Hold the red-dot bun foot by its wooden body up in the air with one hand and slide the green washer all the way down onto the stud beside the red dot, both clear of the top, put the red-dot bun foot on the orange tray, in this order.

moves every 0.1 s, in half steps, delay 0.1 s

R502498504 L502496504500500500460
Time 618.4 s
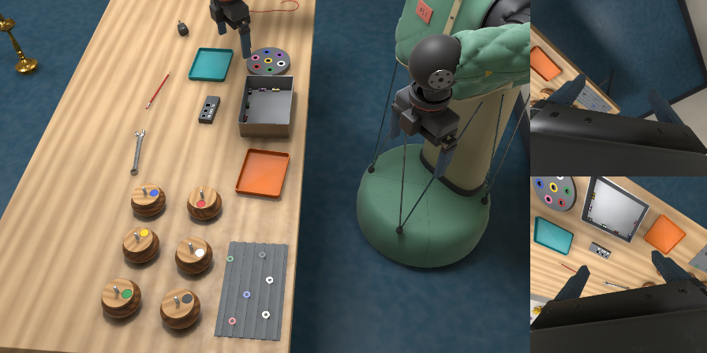C551 R468707526500600500553500415110e461671651 L559695418500600500553500415110e686626418

R501500497499500503500 L510510498500500500460
R498506486497498503500 L522530491501500502460
R496512474494498507500 L537552480502500506460
R495516463494498511500 L549572471508500510460
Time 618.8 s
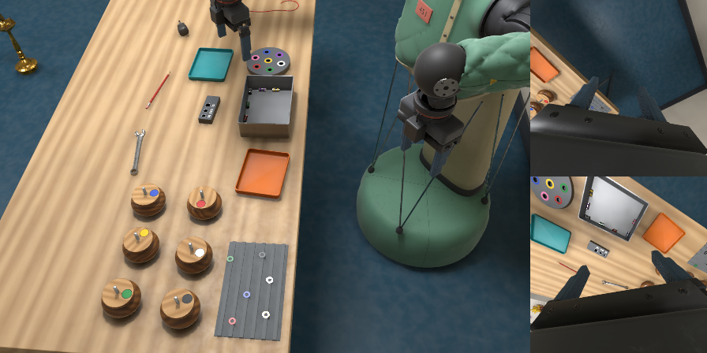C551 R468708524498600499554500416110e460671649 L562699416499600501553501415059e688629417

R496518458492498512500 L556584468512500514476
R494518455492496512500 L555588466517500519500e575628461
R494518459492496512500 L551584470517500521500e571608479
R494516464492498512500 L546576475515500520500e562590492
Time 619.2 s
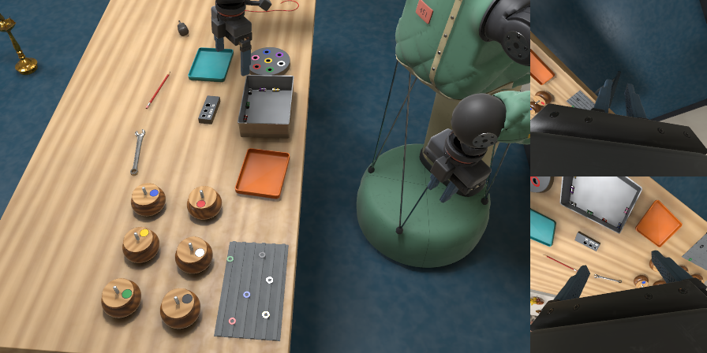C551 R466712514490599494556500417110e459672644 L573718409487599511552516416024e704651409

R493514473493498509500 L538562482511500517500e553600491
R493512477494498507500 L529552486510504513500e538604487
R496510480496498506500 L523542486506508510500e521584489
R497508482496498506500 L519538488503510507500
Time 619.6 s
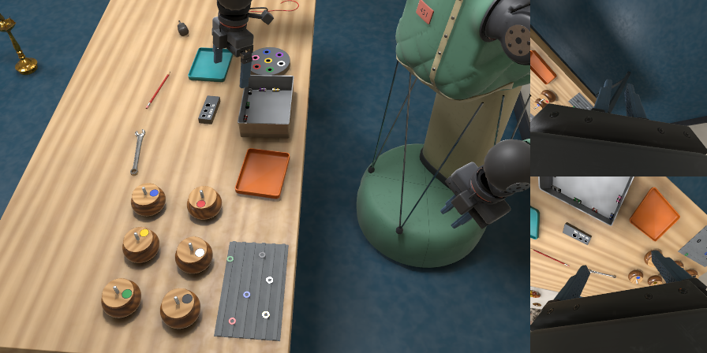C551 R465715508484598489557500417110e458673639 L580731404476595520547529417024e718675407

R498506486495498504500 L518538491501510508500
R496508484494498507500 L516546487500512511500
R496512474493498509500 L506568478498518512500
R494516466493498509500 L491578478498520510500
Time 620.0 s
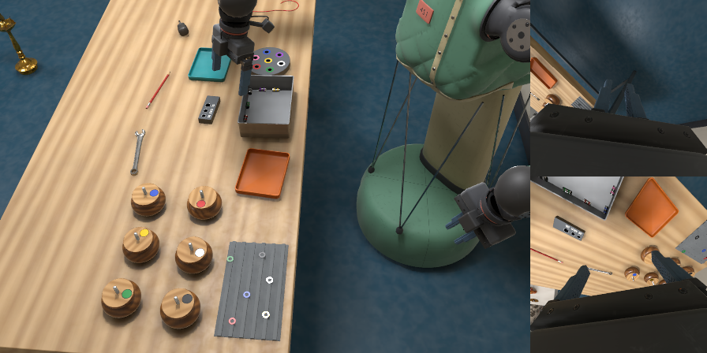C551 R464718503480597486558500418110e458674637 L582741400471593523538533414024e723680409

R495516467494498507500 L474558485498518505500
R495512478496498506500 L465528493494514502500
R497506486496500506500e499502483 L463514500494510500500e450686469
R500504489495500504500e499502483 L464512502494508502500
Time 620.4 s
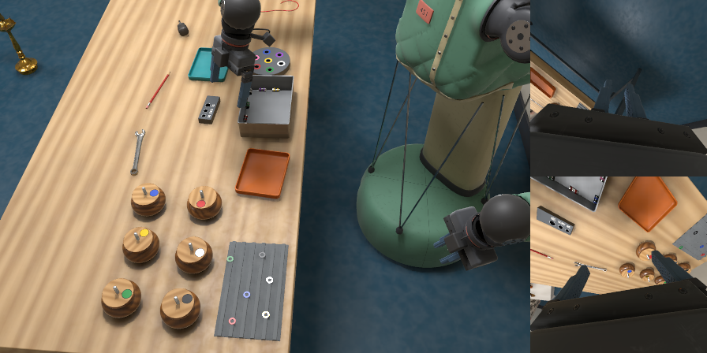C551 R463721497475595482559500419110e457675632 L576753397471592525526533409024e718700404

R498504486493498505500 L453508506494512502500
R496510480494498507500 L440504507492514501500
R494516474495498509500 L428502508491516499500
R494518470495498509500 L420498509488518498500
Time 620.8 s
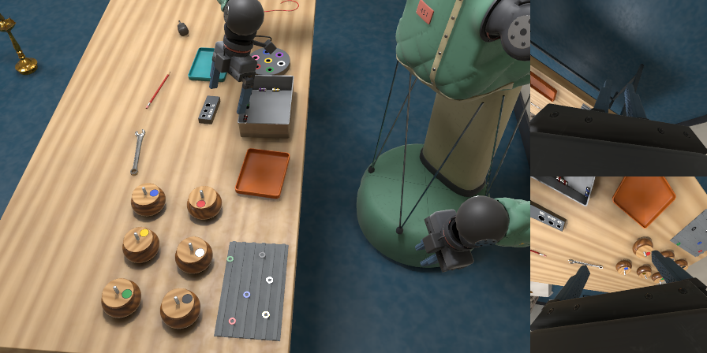C551 R462723492471593479560500420110e457676630 L565754397472593523517529406024e706729400

R493518468493498509500 L410494511486522497500
R494518466491496510500 L398490516485524495500
R493520462489496511500 L393488518484526493500
R491522463489498511500e497516462 L393486518482526492500
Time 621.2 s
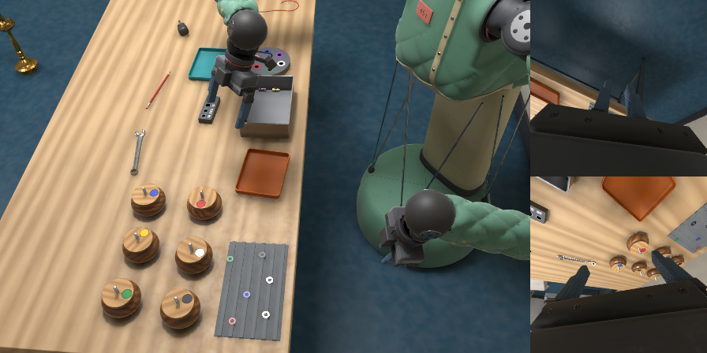C551 R460728485465590473561500421110e456678625 L545754399478596519502520402024e678748396

R493522462489498511500 L393486518482526492500
R493522462490496513500 L395488518484526492500
R493524462490496513500 L393488518485526489500
R492524464489496511500 L395490518485526489500e365478508
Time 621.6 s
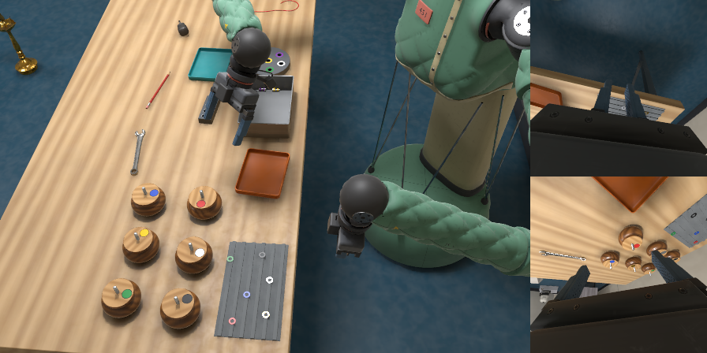C551 R458734476459585467563500422110e456680619 L522752403488599511483509402024e646752395

R494526464489496511500 L391490519485528491500e382444501
R491526467489498511500 L395492518488526492500e397416497
R491526467490498513500 L395496518491526493500e400404500
R491528467492496512500 L393502518493528494500e400408509
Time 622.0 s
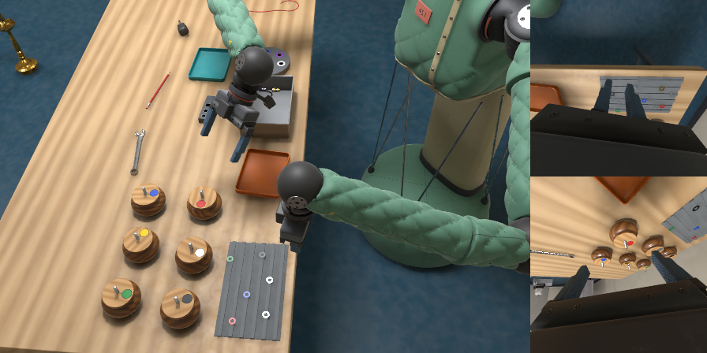C551 R456740468453579460564500423110e456685614 L499751406497600503465502407024e622741395

R491530469491496510500 L395508518495528498500e397440523
R490530472489496511500 L395516519496526500500e394478537
R489534472489498511500 L397532519498526501500e394502546
R487532475491498510500 L410544518500524500500e409512546
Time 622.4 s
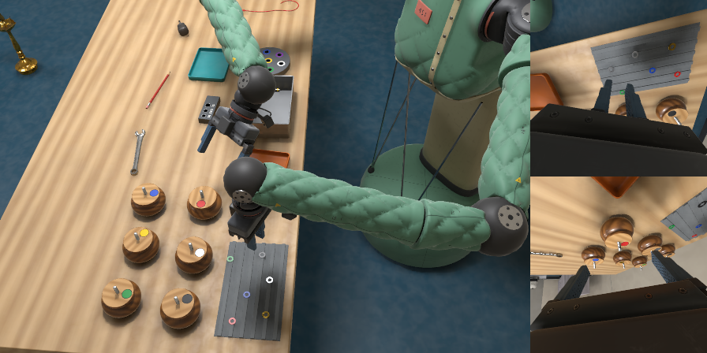C551 R454747461448572454566500425110e455690609 L476754410501600500447500415024e601727399

R491530482494498507500 L432556513501516502500
R494524490 L460558508
R496514495 L482546503
R499506498498500501500 L496528502
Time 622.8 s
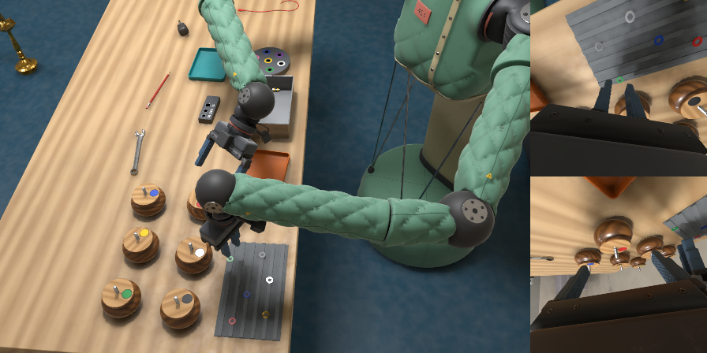C551 R451754456446568451567500426110e455695606 L463765412501600500439500421024e588729406

L501512502
R501498502 L501504502
R499498503
hold
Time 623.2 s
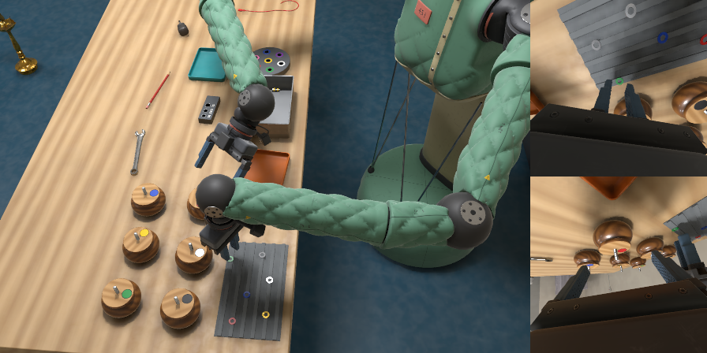C551 R451754456446568451567500426110e455696606 L462768412500600500439500421024e588731406

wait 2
L502496504
hold
R502494504 L502494506
R502494506 L502492506
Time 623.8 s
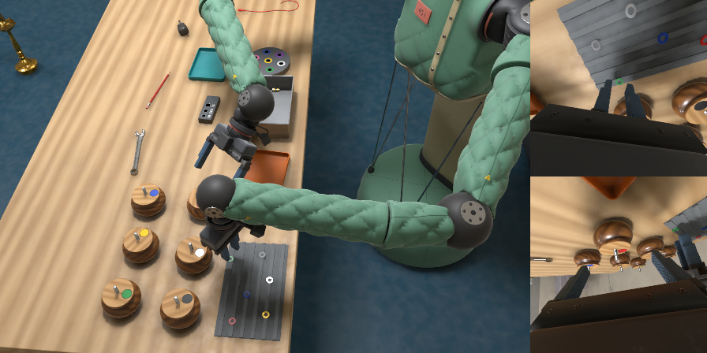C551 R451755456446568451567500426110e455696606 L462768412500600500439500421024e588732406

hold
R502496504 L502496504
hold
hold
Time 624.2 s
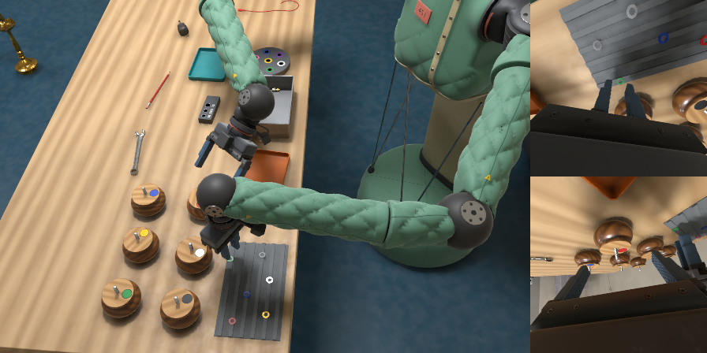C551 R451754457446568451567500426110e455696606 L463768412500600500439500421024e588732406

R495514498e501514487 L496508502
R488532492e501522482 L494520502
R483546490e502532478 L494526502
R480548489e502536478 L496524502
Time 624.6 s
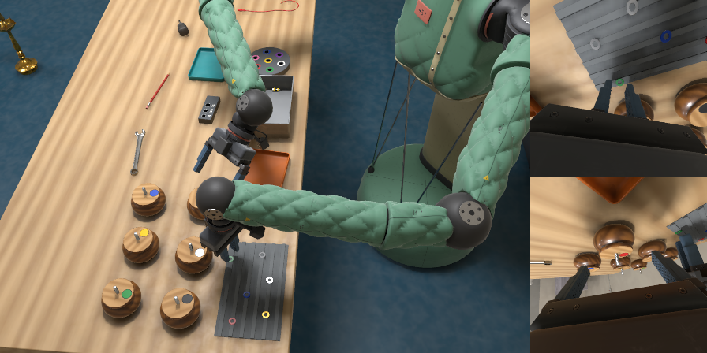C551 R449759455446568451567500426110e455697605 L462771412500600500439500421024e588733407

R477546486 L499516503
R478546483 L502510504
R481536486 L502506504
R485524489 L501504502
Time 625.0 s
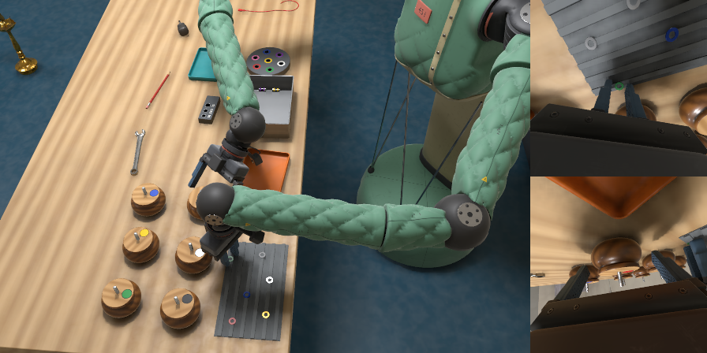C551 R444770452446568451567500426110e455704601 L461775412500600500439500421024e588734407

R491512493
R496506495
R497502499
hold
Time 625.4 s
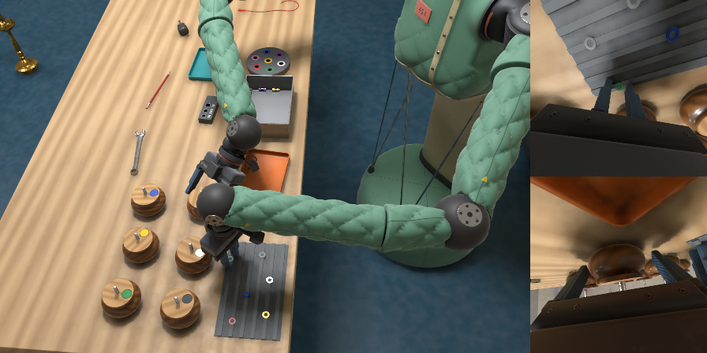C551 R442773450446568451567500426110e456707600 L461775412500600500439500421024e588734407

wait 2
R502496504500500500460 L501500502500500500493
R502496504500500500460
R501496502500500500460
R501498502500500500460 L502500504
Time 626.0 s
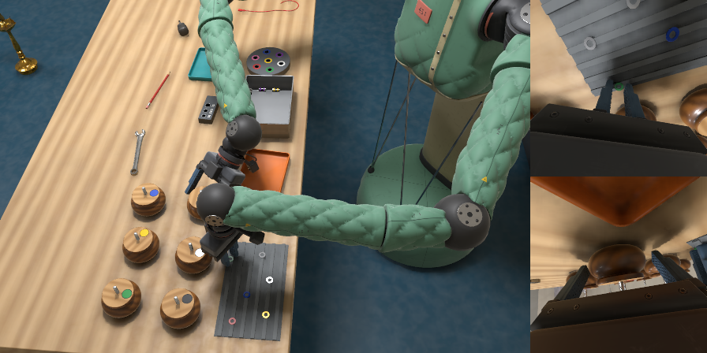C551 R442773450446568451567500426102e456707600 L461775412500600500439500421018e588734407

R501498502500500500490
R501498502500500500490
R501498502500500500490
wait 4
L502500504500500500483
hold
hold
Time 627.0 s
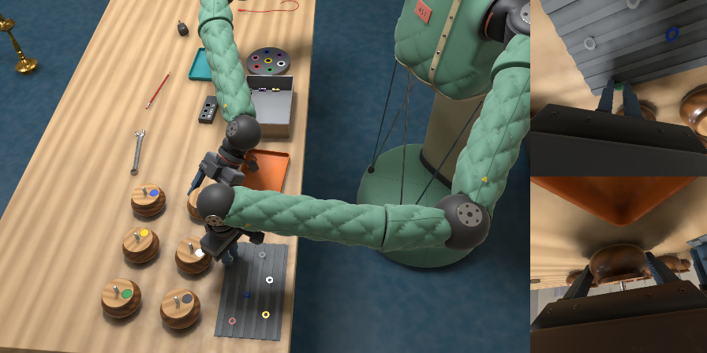C551 R442773450446568451567500426089e456707600 L461775412500600500439500421017e588734407

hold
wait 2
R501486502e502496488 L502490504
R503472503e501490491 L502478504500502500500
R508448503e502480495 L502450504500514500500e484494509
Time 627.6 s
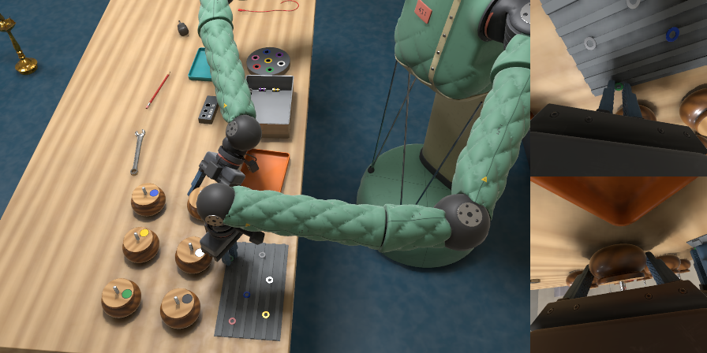C551 R442773450446568451567500426089e456706599 L461775412500600500439500421015e588735407

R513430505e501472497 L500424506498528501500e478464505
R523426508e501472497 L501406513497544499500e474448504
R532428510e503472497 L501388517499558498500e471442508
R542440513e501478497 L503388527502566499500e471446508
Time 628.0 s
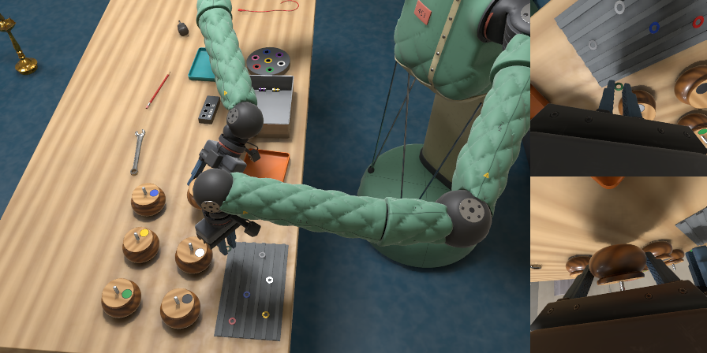C551 R445760450446568451567500426089e456699601 L461762413500600499425499434015e587727406

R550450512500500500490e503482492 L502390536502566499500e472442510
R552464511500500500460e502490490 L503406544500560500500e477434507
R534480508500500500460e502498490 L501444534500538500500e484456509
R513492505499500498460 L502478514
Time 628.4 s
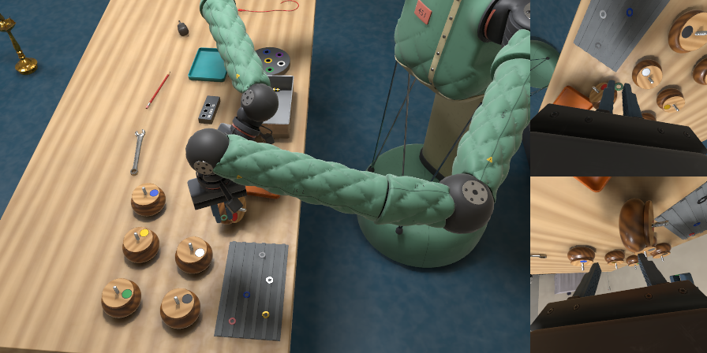C551 R455750452446568451567500426055e456693601 L462740420500600500403500476015e584714406

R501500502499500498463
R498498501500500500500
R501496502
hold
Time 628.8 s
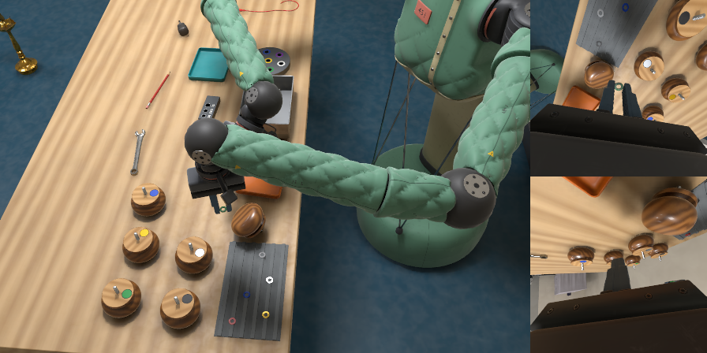C551 R456750452446568451567500426000e456692601 L462738421500600500402500482015e584711406

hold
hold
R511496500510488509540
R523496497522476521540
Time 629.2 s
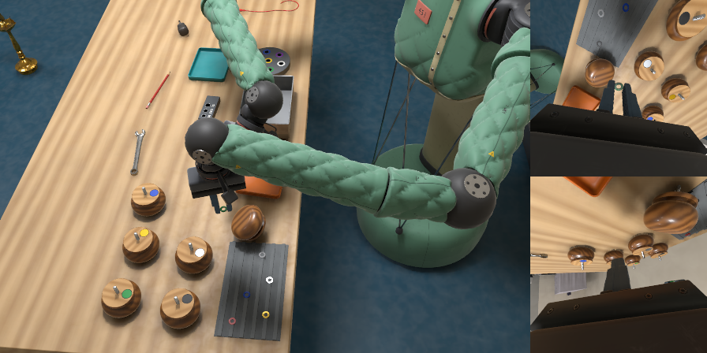C551 R456749453446568451567500426000e456692601 L462737421500600500402500482015e584711406

R535494496536466539540e516452455
R543494493546460554540e526432433
R546492490555460560540e535426418
R544494491559462558540e543428411
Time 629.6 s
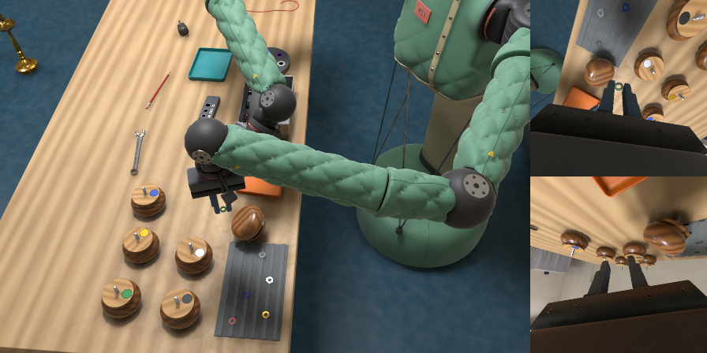C551 R463749451439564453577535447040e459681594 L462737421500600500402500482015e584711406

R541498490560464557540e552428405
R540500488564466556530e561430397
R541502483568470554500e573438388
R538504482572472553500e582446384
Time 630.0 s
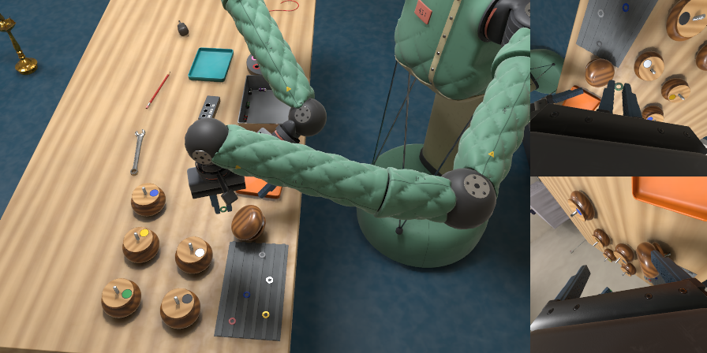C551 R471749448425554462560580494110e470663575 L462737421500600500402500482015e584711406

R535508481574476549500e586458384
R534510477576478549500e593468384
R531514476579480545500e575506393
R529516475583482544500e548544411
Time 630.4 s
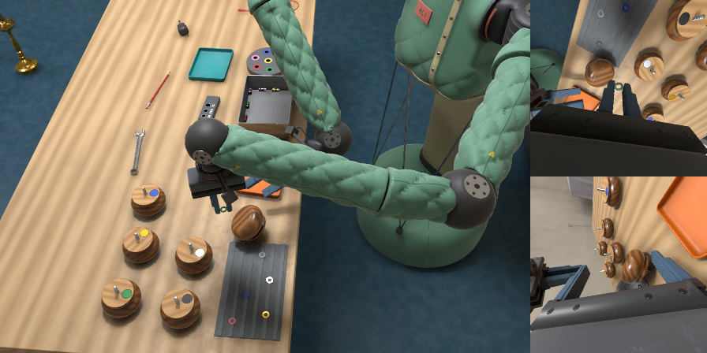C551 R479751443413541472524584549110e489651552 L462737421500600500402500482015e584711406

R522520476583486539500e520578429
R520522475583488537500e516586435
R515520479573492530500e525570440
R514516481562496524500e528554447
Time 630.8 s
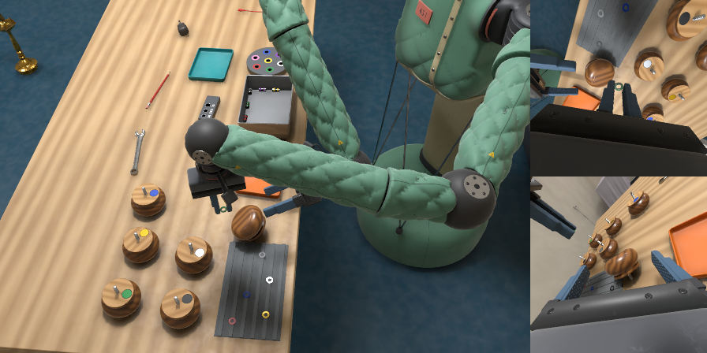C551 R484756437405528483496542591110e496660537 L462738421500600500402500482015e584711406

R512510486537498517500e513552464
R508504492515500509500e499548481
R502502499
R499500503501502502500
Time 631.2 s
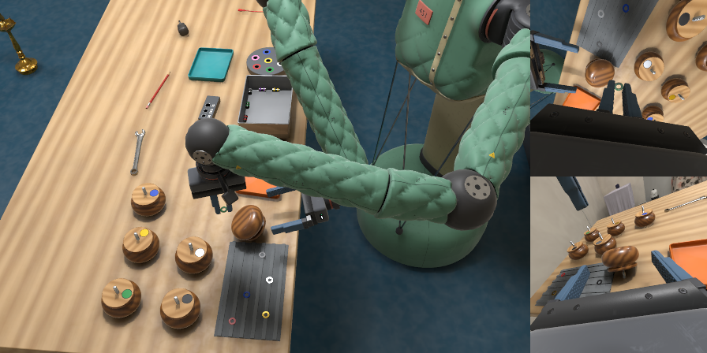C551 R486759433403520489491511599110e500668530 L462737421500600500402500482015e584711406

hold
hold
hold
R501496502
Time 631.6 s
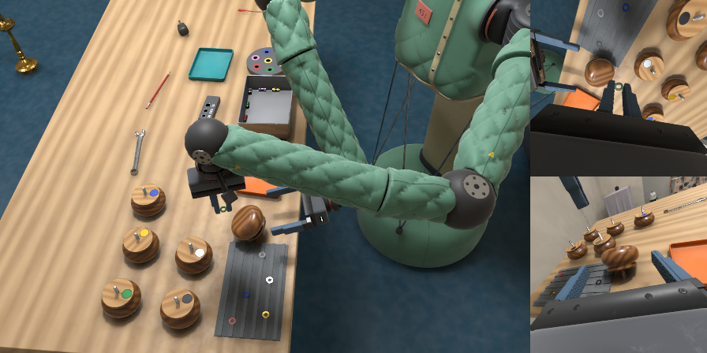C551 R486759433402519490492511599110e500669530 L462737421500600500402500482015e584711406

R496498502
R480508499
R462518498
R446524496e466562512
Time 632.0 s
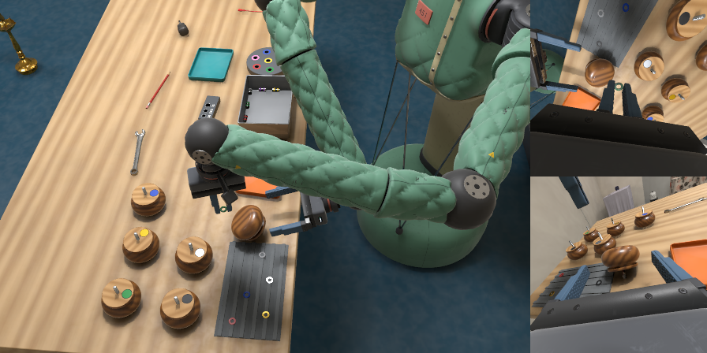C551 R484760433402519490492511599110e499670530 L462737421500600500402500482015e584711406

R442524496500498500500e459570517
R447518498
R462508498
R476502499
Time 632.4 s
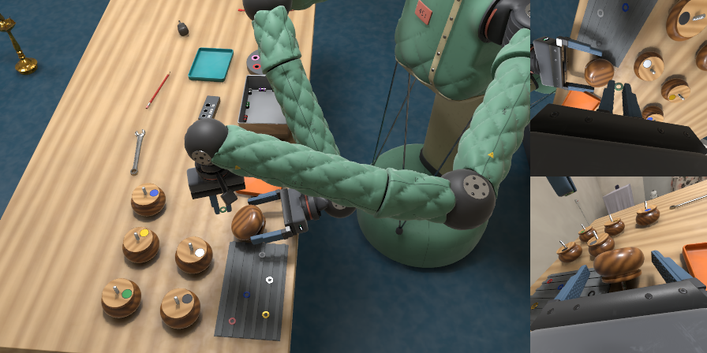C551 R473765432402519489491511599110e493678533 L462738421500600500402500482015e584711406

R487500501
hold
hold
hold
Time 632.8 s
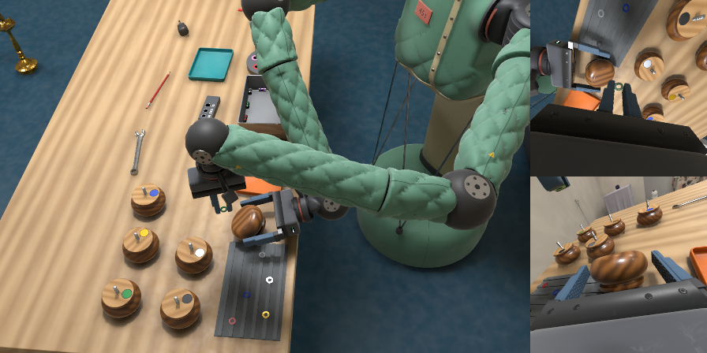C551 R469766431402519489491511599110e492679534 L462737421500600500402500482015e584711406

hold
R501496502500500500460
R501496502500500500460
R502496504500500500460
